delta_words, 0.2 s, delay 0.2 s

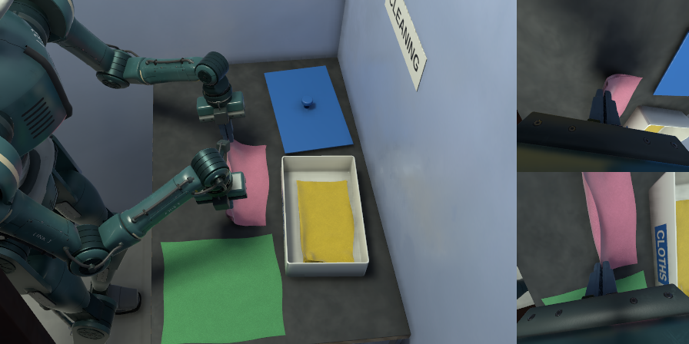R -67 1138 765, 12 97 23, 99 -14 6, 3. L -72 1139 969, 15 98 -15, 99 -14 7, 2. Base. Camera 1206, 0 80 60, 100 0 0

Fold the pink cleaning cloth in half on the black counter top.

R left 46 down 44 away 1 tipnear 1 tipleft 8 open 3 L left 46 down 43 away 1 tipnear 1 tipleft 8 close 2 B500500500
